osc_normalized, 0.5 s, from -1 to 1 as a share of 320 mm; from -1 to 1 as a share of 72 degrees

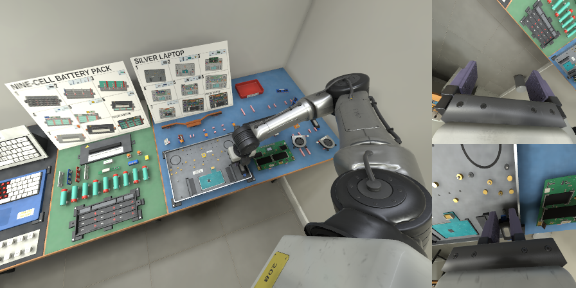R 311 -314 43, -1 1 -100, -50 -87 0, 21. L 511 403 417, 0 0 -100, 0 -100 0, 94. Base. Head -48 62. Camera 203 -48 695, 31 -35 -88, -74 -67 0

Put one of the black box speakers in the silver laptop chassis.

[-0.003, -0.003, -0.027, 0.004, -0.020, -0.004, 0.66, 0.000, 0.000, 0.000, 0.000, 0.000, 0.000, -1.00, 0.000, 0.000, 0.000, 0.000, 0.000]
